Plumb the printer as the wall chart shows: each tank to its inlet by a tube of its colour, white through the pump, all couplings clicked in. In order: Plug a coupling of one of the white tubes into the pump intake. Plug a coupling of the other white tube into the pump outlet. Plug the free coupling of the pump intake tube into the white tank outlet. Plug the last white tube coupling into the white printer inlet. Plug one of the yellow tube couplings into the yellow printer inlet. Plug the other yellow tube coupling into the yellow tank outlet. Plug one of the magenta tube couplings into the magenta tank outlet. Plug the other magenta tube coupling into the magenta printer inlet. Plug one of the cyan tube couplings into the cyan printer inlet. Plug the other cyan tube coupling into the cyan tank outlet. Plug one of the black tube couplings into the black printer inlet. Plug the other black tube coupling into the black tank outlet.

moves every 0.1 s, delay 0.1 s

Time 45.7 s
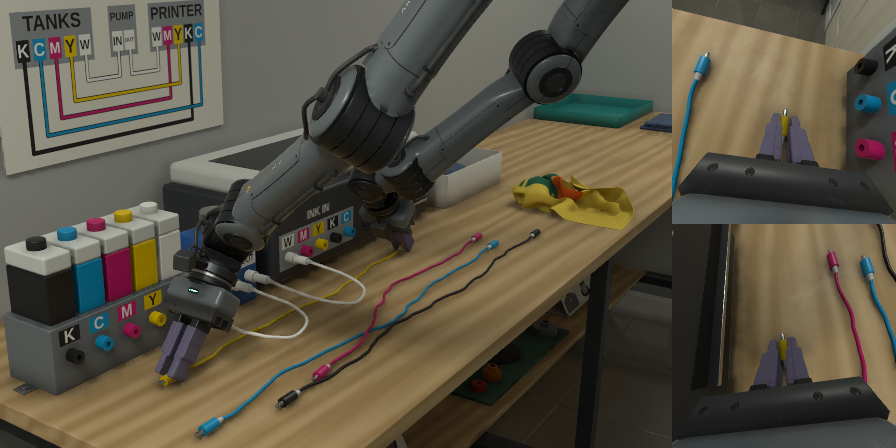C517 R535636658534577555585500447012e585543608 L443636521464577447417500556012e506542490

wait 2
R499491499 L501491502
R497481496 L502480504
R495471493500498500500 L504469506500503500500
R492465490500495500500 L505464509500506500500
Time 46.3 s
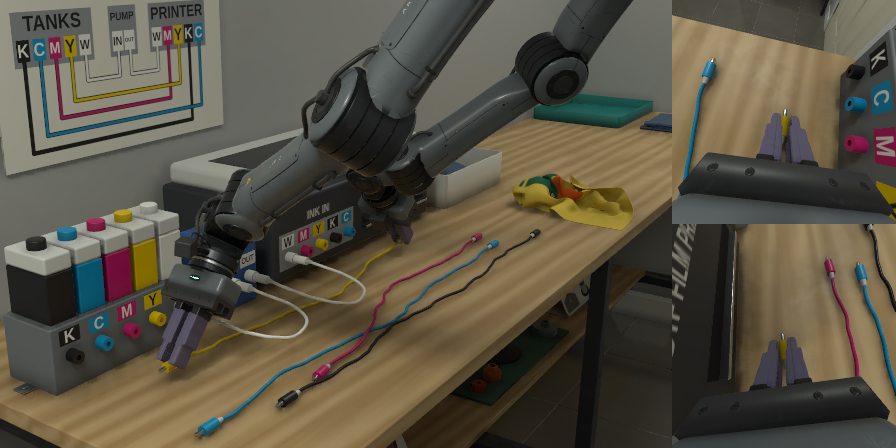C517 R534630657533577555585500448012e588544610 L444630522464577447418500557012e506542487

R492475487500490499500 L504476508499511500500
R491488487500485499500 L501490506499516500500
R491496486500483500500 L500498504500518500500
R490499487500482500500 L500500505500519500500
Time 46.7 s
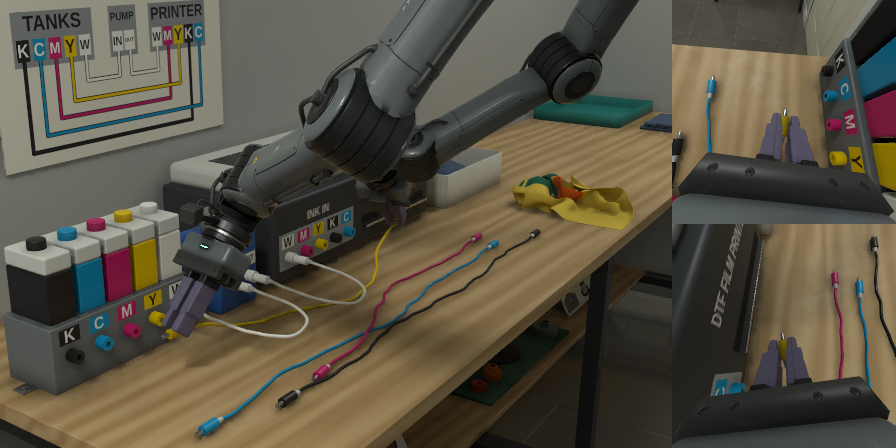C517 R529621650521577561594500467012e597544618 L445621525452576457433500574012e505540475

R490500487500482500500 L500500505500519500500
R490500487500483500500 L500499505501518500500
R490500487500483500500 L501500505500518500500
R490500487500482500500 L501500505500519500500
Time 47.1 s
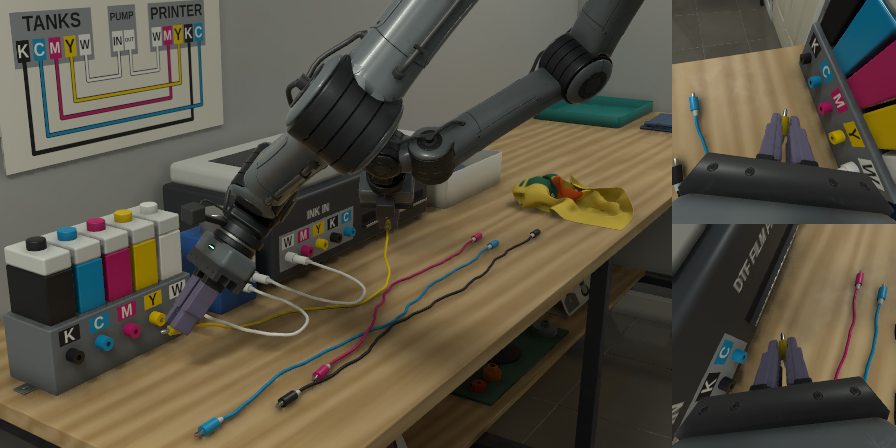C517 R525621645506577564600500490012e600545620 L445621527443576470454500589012e501536469

R490500487500482500500 L501500506500519499500
R490500486500482500500e510501503 L501500505500518499500
R490500486500482501500 L501500505500518500500
R490500485500482501500 L501499505500518500500
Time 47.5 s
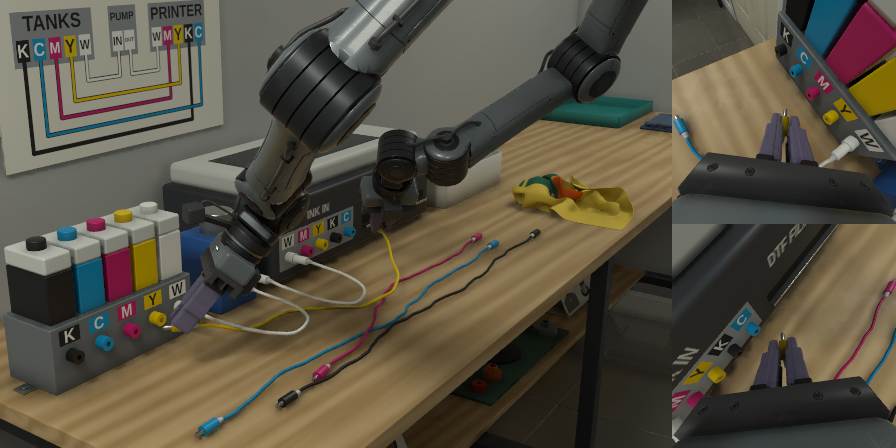C517 R520621638486576563598500522012e606545623 L446621530436576490485501599012e494527462

R490499486500482500500 L502499506501518500500
R490499486499483500500 L502500506501519500500
R491500486499483500500 L502500505500519500500
R491500485500482500500 L503499506500518500500
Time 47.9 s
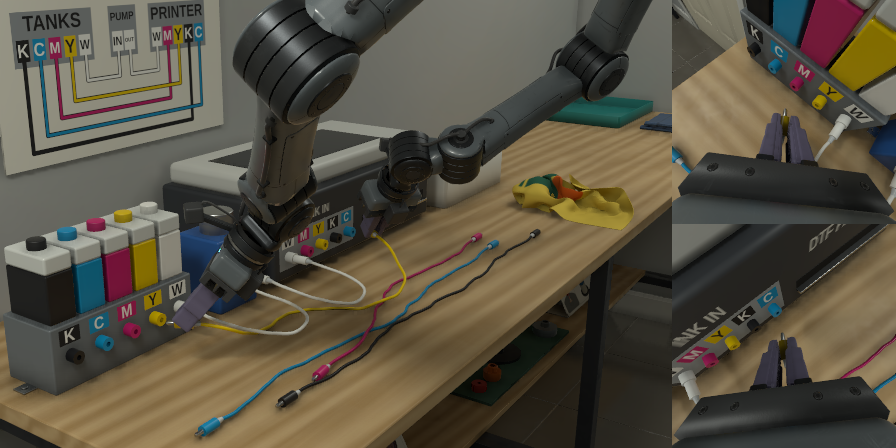C517 R515620632470577557588500547012e610544626 L447621532436576509514500599012e489520459

R490499485500482500500 L503500506500518500500
R490499485500482500500 L503500506500519500500
R491500484500482500500 L503499505500519500500
R490501485500483500500 L502500505500518499500
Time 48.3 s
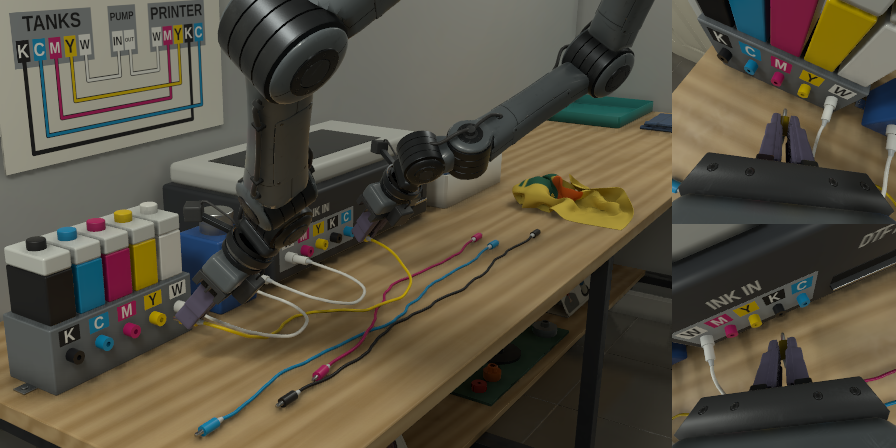C517 R511620625455576546572500570012e613543628 L448620535441576526541501591012e486515456

R485505492500485500500 L496505509500516499500
R480509500499488500500 L489509513500513500500
R481510505 L487511513501507500500
R487509506499498500500 L488510510500502500500
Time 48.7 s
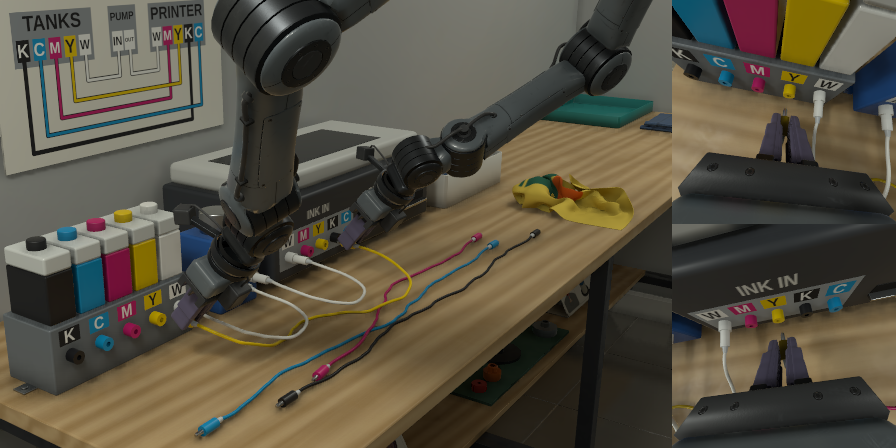C517 R504623624448577538559500581012e611543629 L445623539447576537557500582012e485514458

R494506503 L493506505
R498502502
hold
hold
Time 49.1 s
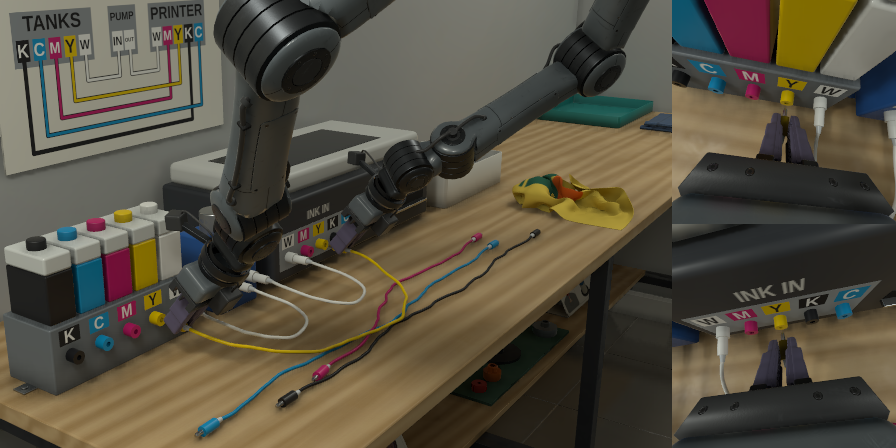C517 R502625625448577537558500581012e608543627 L443625541447577537558501582012e485516461

hold
R498499502 L497499502
R495499504e499501497 L494499504
R494499505 L493499505
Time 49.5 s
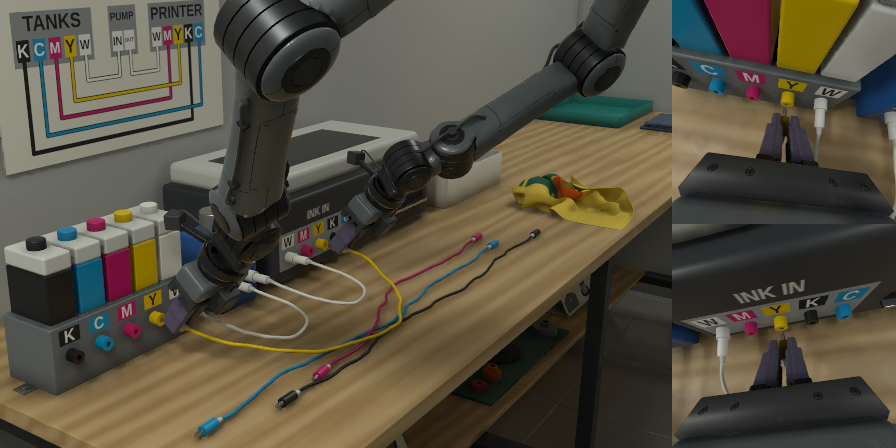C517 R501625626448577537558500581012e608543627 L441625542447577537558500582012e485516462

R495500503 L495500503
R495499503 L495499504
R493498505 L492498504
R492497506501500501500 L491497505
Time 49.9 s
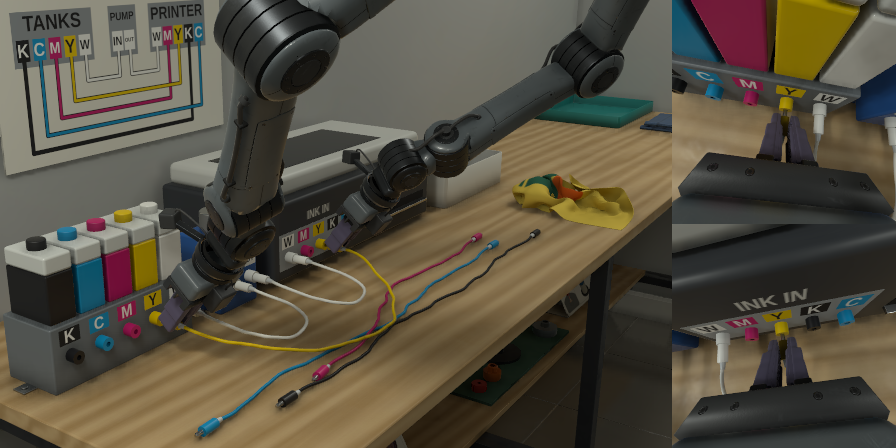C517 R500625626448577537558500581012e607543626 L440625543448577537558500581012e485517463

R491496507 L490496506501500501500
R489495508 L488495507
R488494509 L487494508
R486494510 L485494509
